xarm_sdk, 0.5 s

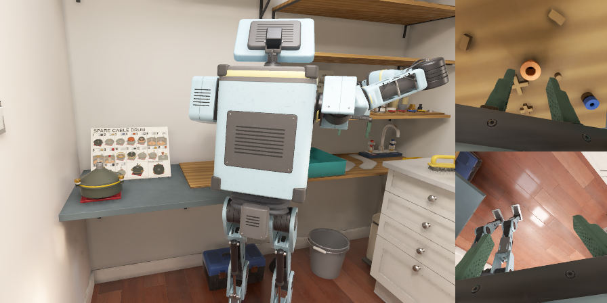R 326 -348 1117, 0 0 -100, 0 -100 0, 110. L 532 160 866, 0 1 -100, 14 -99 -1, 45. Base. Camera -1109 -191 1359, 92 30 -25, 31 -95 3
right.set_servo_cartesian([326.0, -348.5, 1117.1, 180.0, 0.0, 0.0])
right.set_gripper_position(850)
left.set_servo_cartesian([532.1, 160.4, 866.3, -179.7, 0.0, 8.3])
left.set_gripper_position(345)
base.move(0.0, 0.0, 0.0)

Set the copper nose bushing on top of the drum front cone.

right.set_servo_cartesian([325.9, -348.5, 1117.4, 180.0, 0.0, 0.0])
left.set_servo_cartesian([535.6, 162.8, 847.5, -179.7, 0.0, 8.3])
base.move(0.1, -0.1, 0.0)
